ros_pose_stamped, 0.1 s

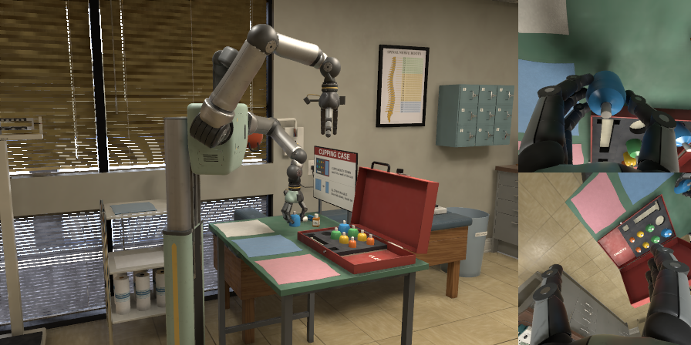R 482 -50 533, 0 0 -100, 0 100 0, 126, tips 0 -75 145, 23 74 147, 0 74 147, -23 74 147. L 321 361 80, 1 0 -100, 85 53 1, 51, tips 0 37 145, 23 -24 147, 0 -32 146, -23 -20 147. Base. Camera 503 -1680 631, -17 97 -15, 99 17 0
right_pose: {position: {x: 0.4822, y: -0.0501, z: 0.5330}, orientation: {x: 0.000, y: -1.000, z: 0.001, w: 0.001}}
right_gripper: {position: 0.1261}
right_thumb: {thumb_x: 0.0000, thumb_y: -0.0753, thumb_z: 0.1451}
right_index: {index_x: 0.0230, index_y: 0.0736, index_z: 0.1467}
right_middle: {middle_x: 0.0000, middle_y: 0.0736, middle_z: 0.1467}
right_ring: {ring_x: -0.0230, ring_y: 0.0736, ring_z: 0.1467}
left_pose: {position: {x: 0.3211, y: 0.3613, z: 0.0801}, orientation: {x: 0.484, y: 0.875, z: 0.003, w: 0.003}}
left_gripper: {position: 0.0511}
left_thumb: {thumb_x: 0.0000, thumb_y: 0.0366, thumb_z: 0.1446}
left_index: {index_x: 0.0230, index_y: -0.0243, index_z: 0.1466}
left_middle: {middle_x: 0.0000, middle_y: -0.0321, middle_z: 0.1464}
left_ring: {ring_x: -0.0230, ring_y: -0.0203, ring_z: 0.1466}
base: {forward: 0.0000, left: 0.0000, turn_left: 0.000}

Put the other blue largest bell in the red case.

right_pose: {position: {x: 0.4825, y: -0.0501, z: 0.5329}, orientation: {x: 0.000, y: -1.000, z: 0.001, w: 0.001}}
left_pose: {position: {x: 0.3225, y: 0.3615, z: 0.1093}, orientation: {x: 0.484, y: 0.875, z: 0.003, w: 0.001}}
left_gripper: {position: 0.0361}
left_thumb: {thumb_x: 0.0000, thumb_y: 0.0265, thumb_z: 0.1432}
left_index: {index_x: 0.0230, index_y: -0.0186, index_z: 0.1452}
left_middle: {middle_x: 0.0000, middle_y: -0.0271, middle_z: 0.1458}
left_ring: {ring_x: -0.0230, ring_y: -0.0149, ring_z: 0.1453}
base: {forward: -0.0002, left: 0.0000, turn_left: 0.000}
